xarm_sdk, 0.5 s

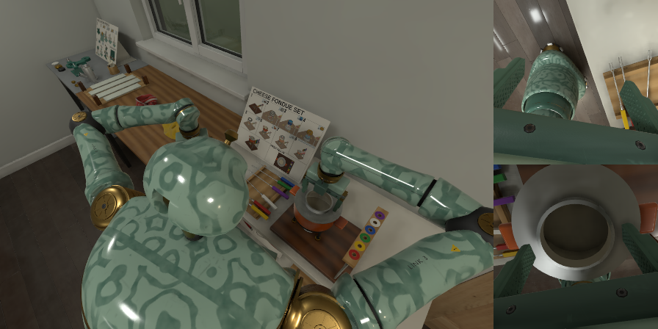R 438 -173 207, 2 1 -100, -23 -97 -1, 100. L 417 297 196, -1 -1 -100, 65 -76 0, 110. Base. Camera -14 -175 824, 57 34 -75, 47 -88 -4
right.set_servo_cartesian([437.9, -173.4, 206.7, -179.3, -1.2, -13.1])
right.set_gripper_position(776)
left.set_servo_cartesian([417.3, 296.9, 195.8, 180.0, 0.6, 40.5])
left.set_gripper_position(850)
base.move(0.0, 0.0, 0.0)

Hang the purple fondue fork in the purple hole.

right.set_servo_cartesian([437.3, -174.0, 247.1, -180.0, -1.2, -13.1])
right.set_gripper_position(171)
left.set_servo_cartesian([417.2, 296.9, 195.9, 180.0, 0.6, 40.5])
